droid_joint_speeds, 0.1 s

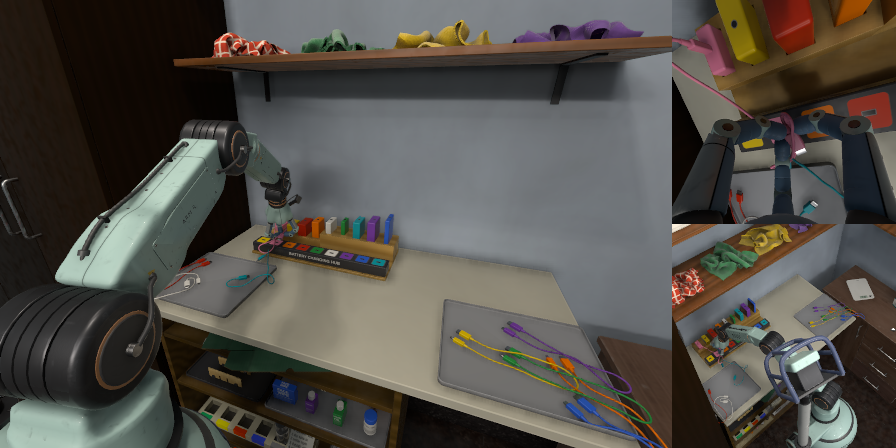R joints -14 55 61 7 40 148, 705 202 77, 31 18 -94, -70 -62 -35, 9, tips 0 -6 132, 16 9 133, -13 5 132. Torso joints 309. Base. Camera -144 -360 551, 85 35 -40, 38 -93 0

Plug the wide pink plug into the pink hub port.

[-0.10, 0.57, -1.20, -0.48, 1.22, 0.19, 1.00, 0.000, 0.000, 0.000, 0.000, 0.000, 0.000, 0.000, 0.000, 0.000, 0.000, 0.000, 0.000, 0.00]
